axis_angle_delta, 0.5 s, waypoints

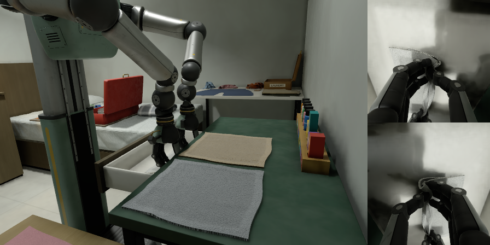R 429 -70 776, 0 0 -100, -100 -1 0, 3, tips 0 -7 143, 23 7 145, 0 14 147, -23 6 145. L 435 100 773, -1 -1 -100, 100 0 -1, 3, tips 0 6 143, 23 -4 144, 0 -14 148, -23 -6 146. Base. Camera 802 -735 1121, -40 88 -25, 91 40 -5

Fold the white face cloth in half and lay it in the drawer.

right position: 0.1 0.0 3.9; rotation: -0.58 0.06 -0.81 0.1; gripper: 0.0; thumb: 0.0 1.0 -0.4; index: 0.0 -0.4 -0.1; middle: 0.0 -1.1 -0.4; ring: 0.0 -0.3 -0.1
left position: 0.1 -0.1 4.0; rotation: 0.93 -0.08 0.37 0.1; gripper: 0.0; thumb: 0.0 -1.1 -0.5; index: 0.0 0.1 0.0; middle: 0.0 1.2 -0.4; ring: 0.0 0.5 -0.2
base: 0.0 0.0 0.0
